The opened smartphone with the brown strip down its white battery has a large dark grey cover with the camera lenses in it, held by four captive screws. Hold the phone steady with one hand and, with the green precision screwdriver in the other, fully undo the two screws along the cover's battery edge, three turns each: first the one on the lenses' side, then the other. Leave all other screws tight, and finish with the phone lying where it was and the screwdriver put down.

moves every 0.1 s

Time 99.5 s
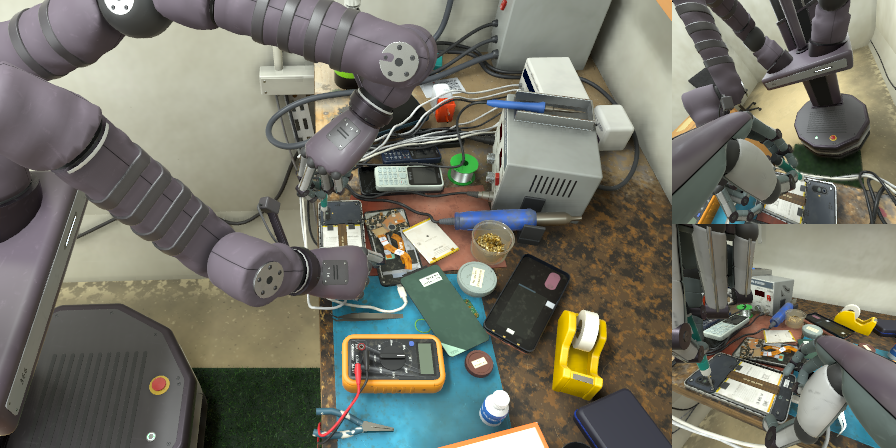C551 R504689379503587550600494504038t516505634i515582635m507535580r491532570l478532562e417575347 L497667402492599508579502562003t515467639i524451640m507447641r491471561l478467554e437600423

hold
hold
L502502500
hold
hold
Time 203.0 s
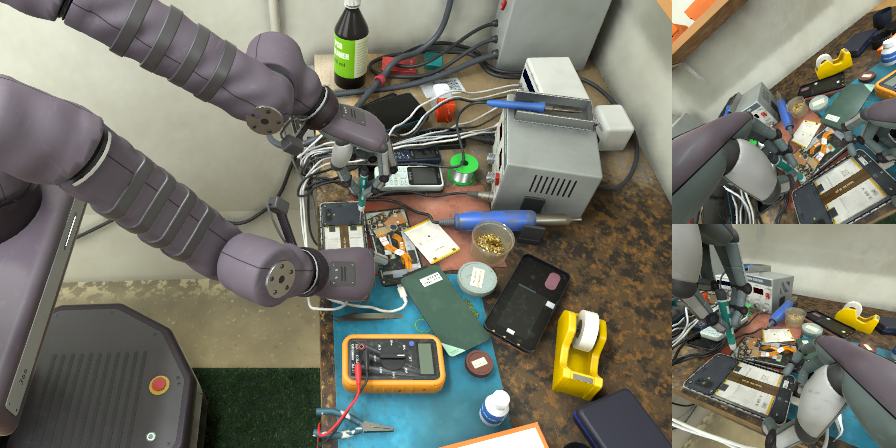C551 R505688378500587550600498505041t515502634i515581635m507535580r491532570l478532562e419575341 L512668403508600498400508494003t515467639i524451640m507446641r491471561l478467554e406569392

L501503496502484501500
L501503497501487500500
hold
hold
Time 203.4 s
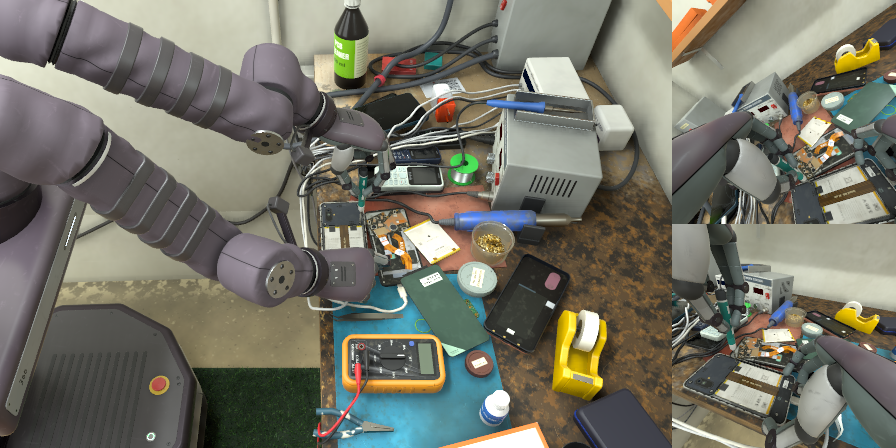C551 R505688378500587550600498505041t515502634i515581635m507535580r491532570l478532562e419575341 L512668402508600500403508478003t515467639i524451640m507446641r491471561l478467554e404574380

L502503498501500501500
hold
hold
L501499499
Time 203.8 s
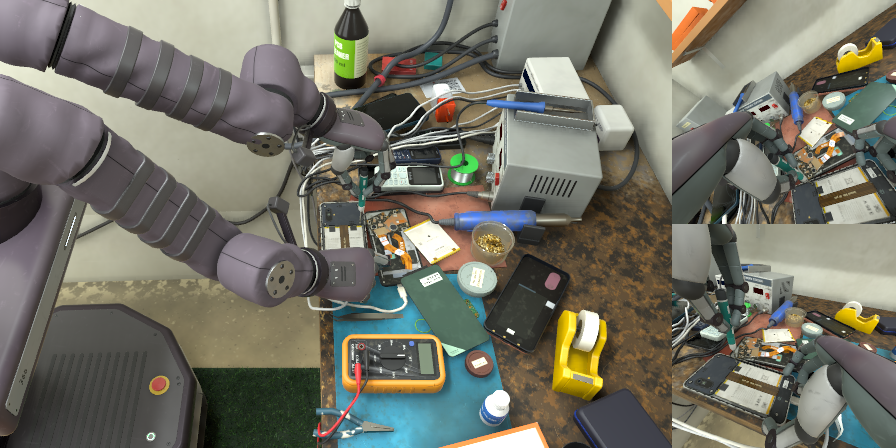C551 R505688378500587550600498505041t515502634i515581635m507535580r491532570l478532562e419575341 L512668403508600500403508477003t515467639i524451640m507446641r491471561l478467554e404574379

L501495498500503501500
L501491498500513501500
L501490498500525501500
L501492501500532500500
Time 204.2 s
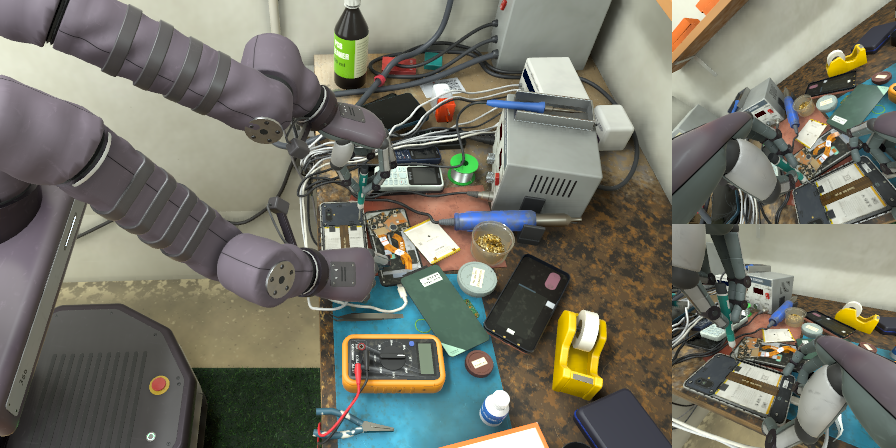C551 R505688378500586550600498505041t515502634i515581635m507535580r491532570l478532562e419575341 L511665402507600499401507491003t515467639i524451640m507446641r491471561l478467554e404569388

L502495501499535500500
L502497501499535500500
Ri498509501 L502498501499535500500
L503498501499536500500e511509571
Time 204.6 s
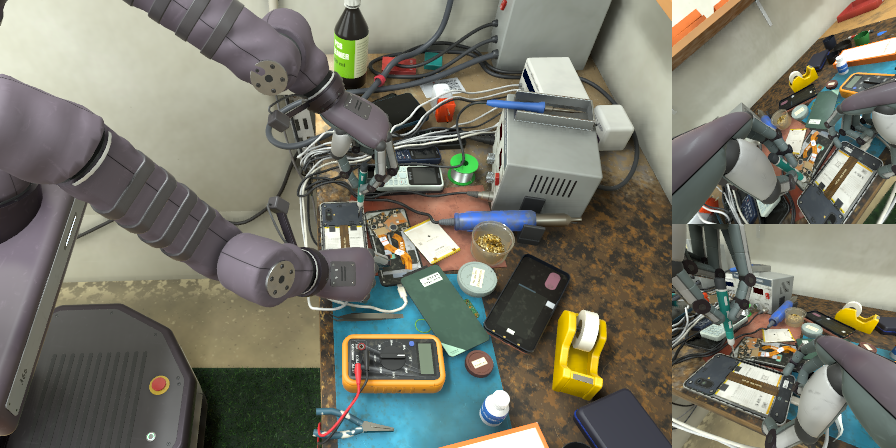C551 R505688378500587550600498505041t515502634i515581635m507535580r491532570l478532562e419575341 L511664402505600497406506533003t515467639i524451640m507446641r491471561l478467554e407565418

L503499501499538500500
R502504499 L503499501498545500500
L502499501498552500500
L503500501498558500500e536543531
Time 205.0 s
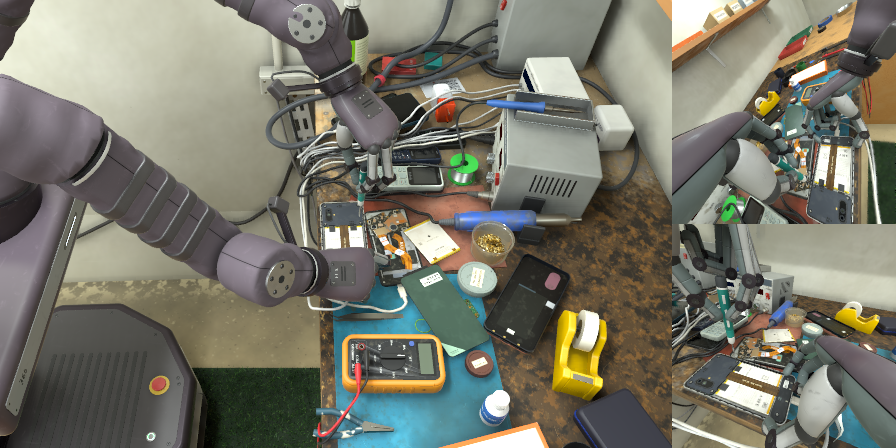C551 R505688378500587550600498505041t515502634i515582635m507535580r491532570l478532562e419575341 L511663402503600494436506576003t515467639i524451640m507446641r491471561l478467554e415574438

L504501500498562501500
Ri499508501 L504503500498562501500
L504506500498561502500e550568486
L503508501498554502500e545568475
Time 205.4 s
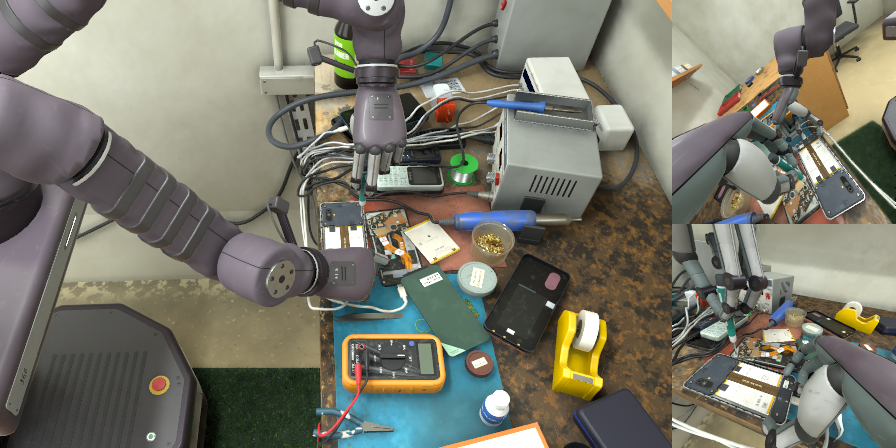C551 R505688378500587550600498505041t515502634i515582635m507535580r491532570l478532562e419575341 L512663402498600493506507600003t515467639i524451640m507446641r491471561l478467554e432594440

L503510501499545502500e537564463
L502509501500531502500e524548462
Le512527474
L500504500500506501500
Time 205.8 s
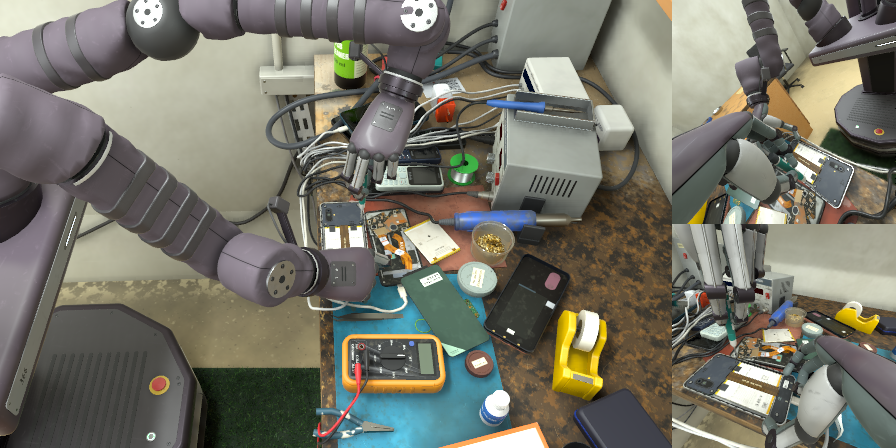C551 R505688378500587550600498505041t515502634i515581634m507535580r491532570l478532562e419575341 L512665403494600494547508588003t515467639i524451640m507446641r491471561l478467554e442613428

hold
R501504500
hold
R501504500500500500500
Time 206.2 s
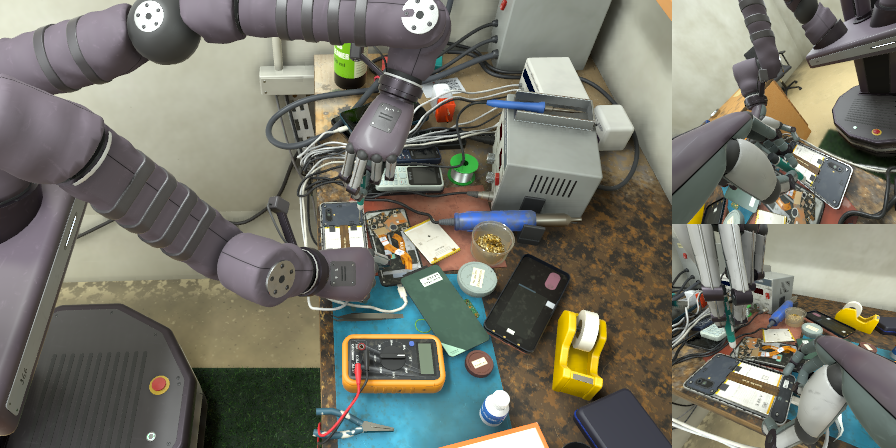C551 R505688378500587550600498505041t515502634i515582634m507535580r491532570l478532562e419575341 L512665403493600494548508587003t515467639i524451640m507447641r491471561l478467554e442613428

R500505500500500499500
R500505499500500498500
hold
hold
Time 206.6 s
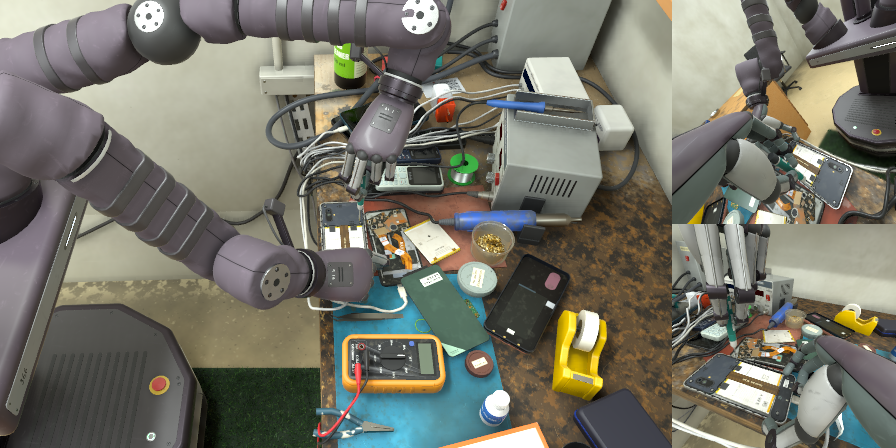C551 R505688378502586550600495505042t515502634i515582635m507535580r491532570l478532562e419575343 L512666403493600494548508587003t515467639i524451640m507447641r491471561l478467554e442613428

hold
R501499499i499507501
R502496499i499506501
R504495500500500503500
R505496500500499504500i501498500
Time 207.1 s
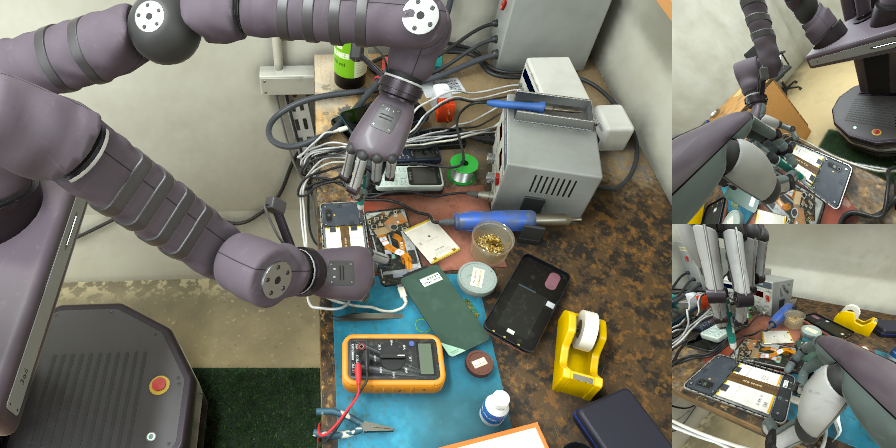C551 R505687378501587550600496505044t515502634i514588636m507535580r491532570l478532562e419574342 L512666403493600494548508587003t515467639i524451640m507447641r491471561l478467554e442613428

R505500499i501494499
R503503499i501494499
R501506500
R500506500
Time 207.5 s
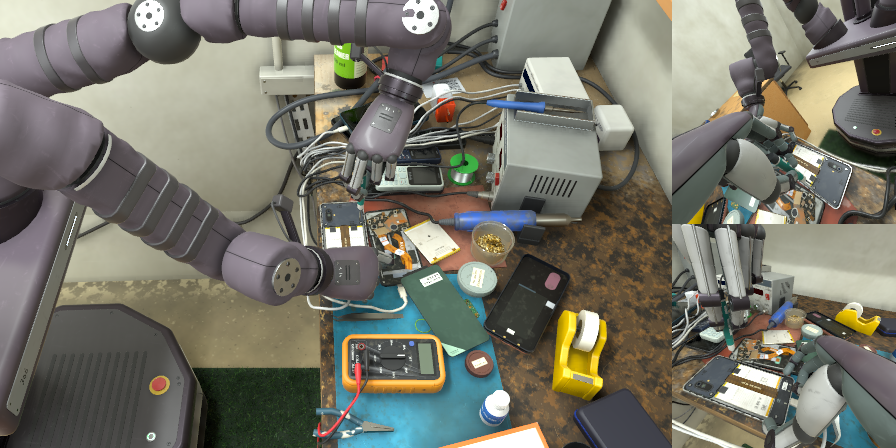C551 R506687378498587550600499506041t515502634i515582635m507535580r491532570l478532562e420574339 L512666403493600494548508587003t515467639i524451640m507447641r491471561l478467554e442613428

R501506500i500499500
R501505500
hold
hold
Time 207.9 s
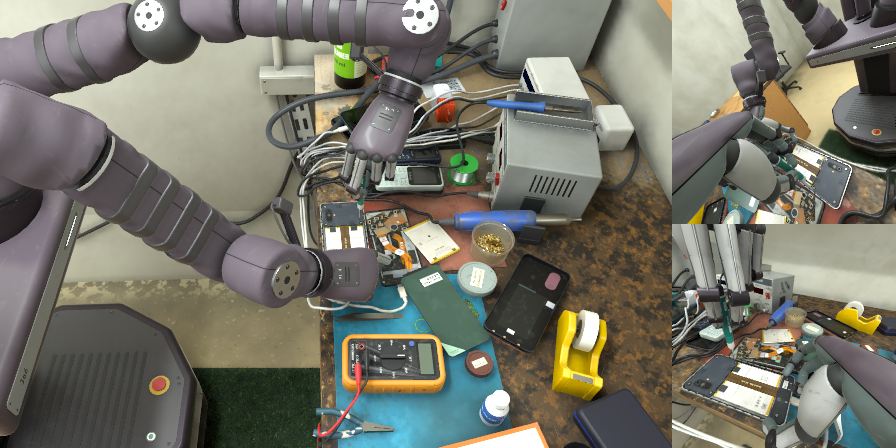C551 R506688378499586550600498506040t515502634i515580634m507535580r491532570l478532562e420575340 L512666403493600494548508587003t515467639i524451640m507447641r491471561l478467554e442613428

hold
R501500500t500503498i499500500
R501496500t500505500i500496500m500500498r500500499l500500499
R501495500t500507500i500493499m500500496r500500496l500500497
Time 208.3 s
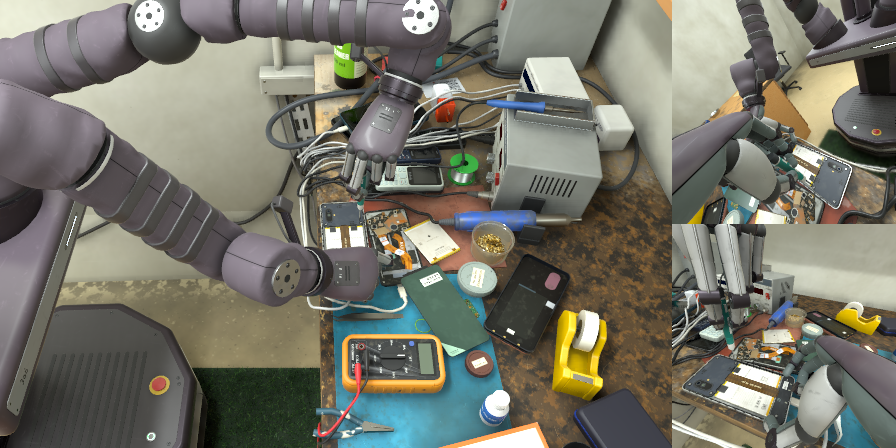C551 R506687378498587550600499506036t515506633i515578634m507535579r491532570l478532562e420575339 L512666403493600494548509587003t515467639i524451640m507447641r491471561l478467554e442613428

R501496499500498500500i501494498
R501501499m500500496r500500496l500501497
R502504499t500497497i500506500m500500503r500500503l500500503
R501506500t500498499i500503500m500500503r500500503l500500503
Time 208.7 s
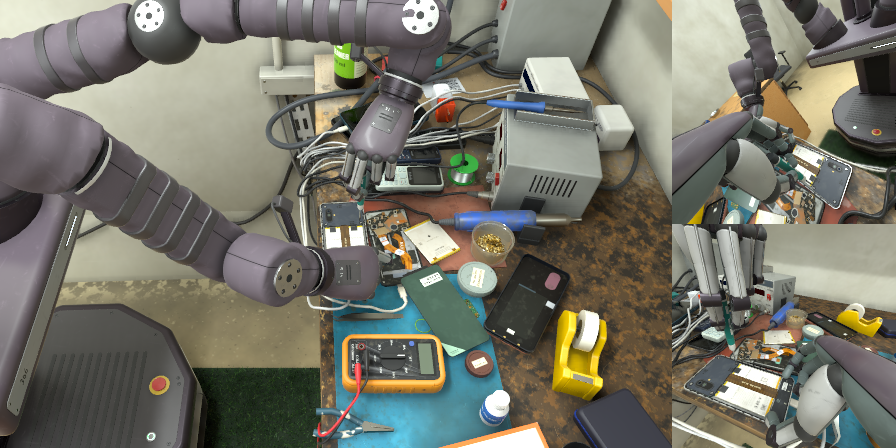C551 R506687378498587550600498507033t515508632i515577633m507535577r491532567l478532560e420574337 L512666403493600494548508587003t515467639i524451640m507447641r491471561l478467554e442613428

R501506500t500496497i500503498m500500504r500500504l500499504
R501506500t500499500i500499499l500500501
R501505500t500503500i500496499m500500498r500501498l500500498
Rt499499498i499501499m500500501r500500501l500499500
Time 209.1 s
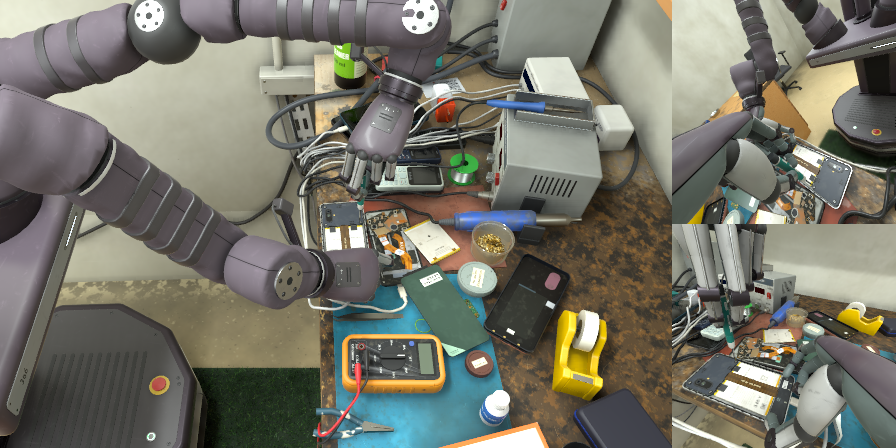C551 R506688378498587550600498507032t516508631i515576632m507535578r491533569l478532561e421575338 L512666403493600494548508587003t515467639i524451640m507447641r491471561l478467554e442613428

R501504500r500500501l500500501
hold
Rt499497499
hold
Rt498497500
R500503500
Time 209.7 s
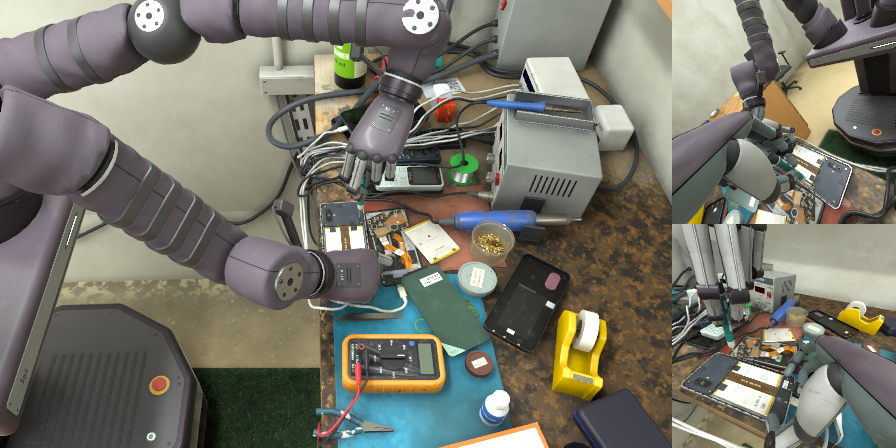C551 R506689378498587550600499507035t516506628i515578630m507535580r491532570l478532563e421575338 L512666403493600494548508587003t515467639i524451640m507447641r491471561l478467554e442613428

R501504500500500501500t498497500
hold
hold
R500504500
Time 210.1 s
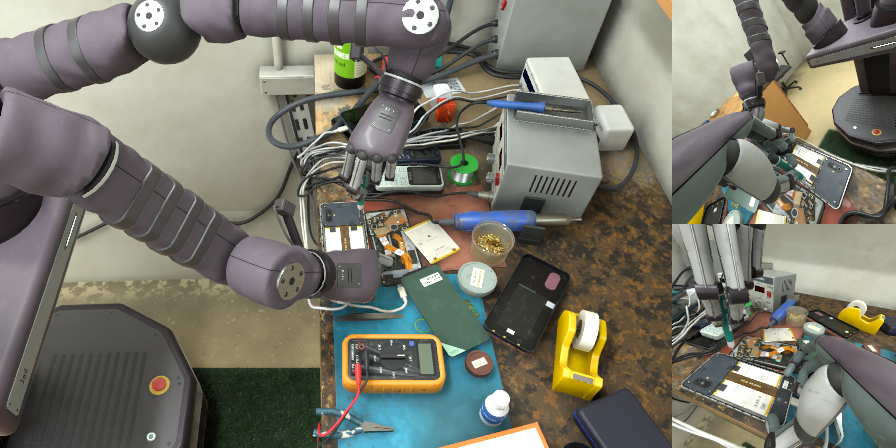C551 R506689378497587550600499507036t515506628i515578630m507535580r491532570l478532563e421575338 L512666403493600494548508587003t515467639i524451640m507447641r491471561l478467554e442613428

Rt498498501
Ri501501500
hold
L502501501
R499504501500501500500t498497501
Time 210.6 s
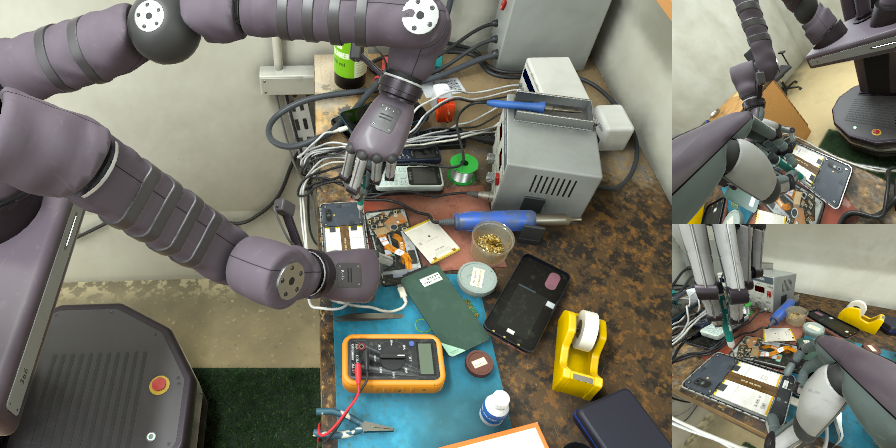C551 R506689378497587550600499507036t515506629i516578630m507535580r491532570l478532563e421575338 L512666403493600494548508587003t515467639i524451640m507447641r491471561l478467554e442613428

R497504501 L501501502
R496505502500502500500i499501500 L500501503
R495505503 L501501503500500501500
R495505503i499500501 L501500503
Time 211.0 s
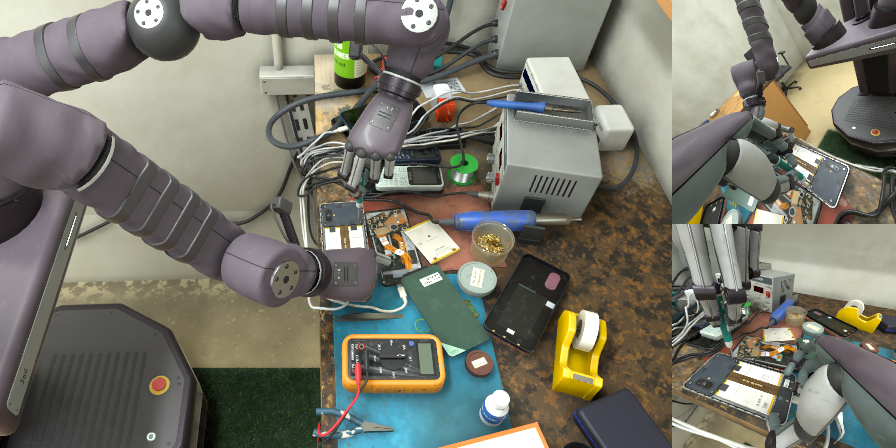C551 R505689379498587550600499505035t515507629i515579630m507535580r491532570l478532563e420575339 L511666404493600494548509587003t515467639i524451640m507447641r491471561l478467554e442612429

R495505503499501501500t498495501 L501501502
R497504503500502500500t500498501i500499501 L501501502
Rt501502500
hold
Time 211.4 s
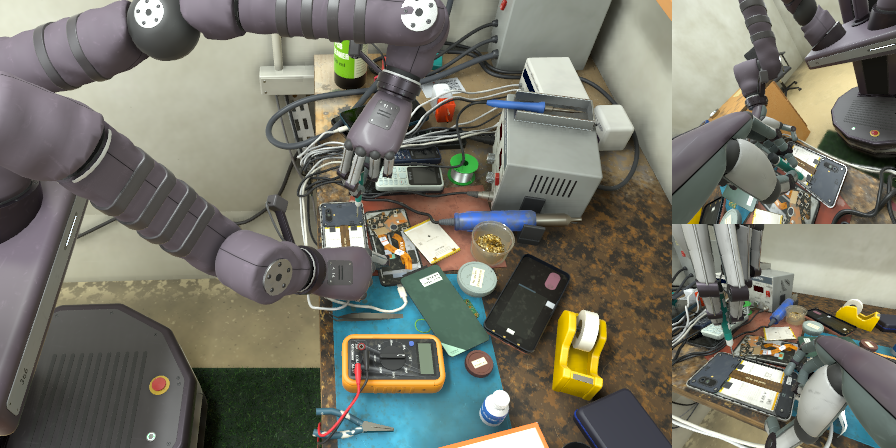C551 R504689379499587550600499504038t514504630i515579630m507535580r491532570l478532563e419575342 L511666405492600494548509587003t515467639i524451640m507447641r491471561l478467554e442613429

Rt501502499 L502501500
Ri499498500
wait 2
Ri500498501 L503501499
L504502498
